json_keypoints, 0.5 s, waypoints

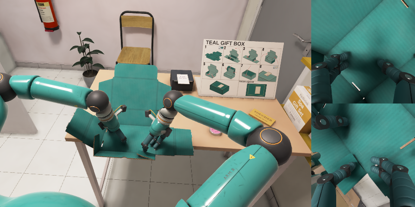R 466 -132 31, -16 30 -94, 83 -48 -29, 33, tips 0 -25 145, 12 24 146, -12 24 147. L 502 14 21, 23 -12 -97, -60 -80 -4, 64, tips 0 41 145, 12 -40 147, -12 -41 146. Base. Camera 6 -220 667, 74 12 -66, 19 -98 4
{"right": {"points": [484.8, -167.2, 143.8, 444.2, -119.0, 38.3, 487.8, -144.4, 23.1], "thumb": [0.0, -25.3, 145.4], "index": [11.5, 24.4, 146.4], "middle": [-11.5, 24.4, 146.7]}, "left": {"points": [474.8, 28.7, 136.6, 477.2, -19.9, 19.1, 527.7, 47.5, 22.5], "thumb": [0.0, 41.1, 144.9], "index": [11.5, -39.9, 146.7], "middle": [-11.5, -40.6, 146.0]}, "base": [0.0, 0.0, 0.000]}

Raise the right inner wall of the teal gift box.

{"right": {"points": [528.8, -214.4, 163.3, 490.9, -160.4, 58.3, 537.6, -198.4, 40.6], "thumb": [0.0, -31.4, 145.7], "index": [11.5, 29.2, 146.5], "middle": [-11.5, 29.1, 146.7]}, "left": {"points": [475.5, 27.6, 119.7, 476.5, -21.2, 1.7, 528.2, 48.6, 5.4], "thumb": [0.0, 46.1, 146.9], "index": [11.5, -39.4, 146.8], "middle": [-11.5, -35.7, 147.8]}}
